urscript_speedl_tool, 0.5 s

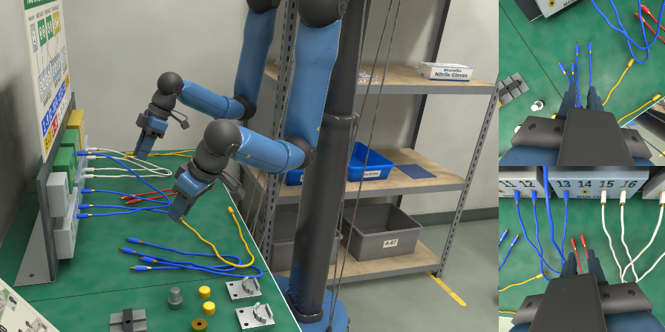R -291 467 1135, -36 91 -19, -48 -1 88, 24. L -125 468 810, -41 89 20, 44 0 90, 24. Base. Camera 613, 3 39 92, 100 -7 0

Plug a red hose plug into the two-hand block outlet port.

speedl(in_tool([-0.025, -0.054, 0.083, 0.06, -0.02, -0.13]), a=5) # right
rq_move(164) # right
speedl(in_tool([0.000, 0.000, 0.000, 0.00, 0.00, 0.00]), a=5) # left
rq_move(190) # left
set_base([0.000, 0.000, 0.000])
